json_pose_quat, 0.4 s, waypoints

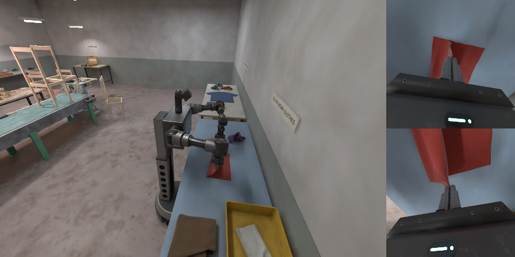R 429 -145 130, 0 0 -100, 100 -4 0, 2. L 434 240 129, 0 0 -100, 100 -3 0, 2. Base. Camera 395 -1255 1180, -15 85 -50, 98 18 2
{"right": {"position": [0.429, -0.145, 0.130], "rotation": [0.001, 0.719, 0.695, 0.002], "gripper": 0.002}, "left": {"position": [0.434, 0.240, 0.129], "rotation": [0.001, -0.718, -0.696, 0.000], "gripper": 0.002}, "base": [0.000, 0.000, 0.000]}

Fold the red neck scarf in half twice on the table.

{"right": {"position": [0.431, -0.145, 0.128], "rotation": [0.001, 0.723, 0.690, 0.003], "gripper": 0.001}, "left": {"position": [0.436, 0.240, 0.128], "rotation": [-0.001, -0.723, -0.691, -0.001], "gripper": 0.000}}
